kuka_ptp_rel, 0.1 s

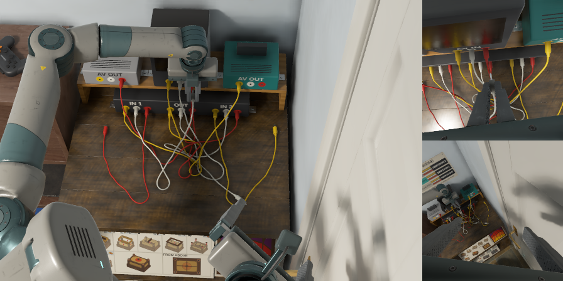R joints 35 137 30 125 -30 64 -126, 305 -222 676, 66 29 -69, 5 -93 -36, 128. L joints 99 41 -109 82 -89 79 -97, 710 338 170, 8 11 -99, 67 -75 -4, 11. Torso joints 790. Base. Camera -41 -419 1527, 41 38 -83, 66 -75 -1

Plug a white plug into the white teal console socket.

L: PTP_REL {A1 -0.80, A2 -2.68, A3 0.78, A4 -3.79, A5 0.46, A6 -0.44, A7 -1.00}
L: GRIP(0.2)
